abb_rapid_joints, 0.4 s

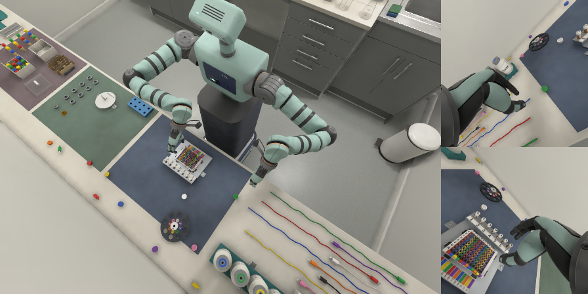R joints 94 32 -69 109 95 -118 132, 469 27 167, 0 0 -100, 100 1 0, 45, tips 13 10 105, 20 68 106, 5 68 105. L joints 4 78 26 129 102 -104 70, 402 399 191, 0 0 -100, -100 -9 0, 7, tips 13 -25 104, 13 -53 106, 6 -37 62. Torso joints 239. Base. Camera 629 411 1012, -30 -24 -92, -59 81 -2
T_ROB_R: MoveAbsJ [94.2,32.3,-68.8,109.3,94.9,-118.2,132.5], vmax, fine, tool0;
T_ROB_R: g_MoveTo 45.0;
T_ROB_R: Set_thumb [12.6,10.4,104.7];
T_ROB_R: Set_index [20.1,68.4,105.7];
T_ROB_R: Set_middle [5.5,67.7,105.1];
T_ROB_L: MoveAbsJ [3.9,77.7,25.7,128.7,102.3,-103.6,70.4], vmax, fine, tool0;
T_ROB_L: g_MoveTo 7.3;
T_ROB_L: Set_thumb [12.6,-25.2,104.3];
T_ROB_L: Set_index [12.7,-53.4,105.5];
T_ROB_L: Set_middle [5.6,-36.7,62.5];
Set_torso [239.2];
Set_base [0.0,0.0,0.0];

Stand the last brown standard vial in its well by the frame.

T_ROB_R: MoveAbsJ [98.9,28.3,-72.1,111.7,99.6,-120.6,142.2], vmax, fine, tool0;
T_ROB_R: Set_thumb [12.7,10.2,104.7];
T_ROB_R: Set_index [20.1,68.6,105.7];
T_ROB_R: Set_middle [4.9,68.0,105.1];
T_ROB_L: MoveAbsJ [4.1,77.8,25.5,128.7,102.3,-103.6,70.5], vmax, fine, tool0;
T_ROB_L: g_MoveTo 7.4;
T_ROB_L: Set_index [12.4,-53.3,105.5];
T_ROB_L: Set_middle [5.6,-36.8,62.6];
Set_base [0.0,0.1,0.0];
